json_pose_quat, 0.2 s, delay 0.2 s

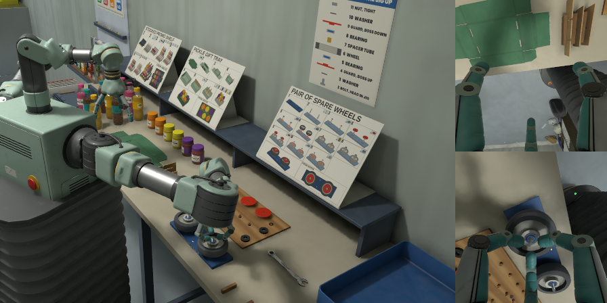R 262 -434 59, 0 0 -100, -28 96 0, 24, tips 0 -20 132, 17 10 133, -17 10 133. L 479 191 250, 0 0 -100, 0 -100 0, 142, tips 0 82 147, 71 -41 147, -71 -41 147. Base. Camera -640 -1026 923, 76 46 -46, 54 -84 4
{"right": {"position": [0.262, -0.434, 0.059], "rotation": [0.000, -0.143, 0.990, 0.000], "gripper": 0.024, "thumb": [0.000, -0.020, 0.132], "index": [0.017, 0.010, 0.133], "middle": [-0.017, 0.010, 0.133]}, "left": {"position": [0.479, 0.191, 0.250], "rotation": [0.001, -1.000, 0.000, 0.001], "gripper": 0.142, "thumb": [0.000, 0.082, 0.147], "index": [0.071, -0.041, 0.147], "middle": [-0.071, -0.041, 0.147]}, "base": [0.000, 0.000, 0.000]}

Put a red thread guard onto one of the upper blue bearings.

{"right": {"position": [0.262, -0.434, 0.088], "thumb": [0.000, -0.021, 0.132]}, "left": {"position": [0.478, 0.192, 0.250]}}
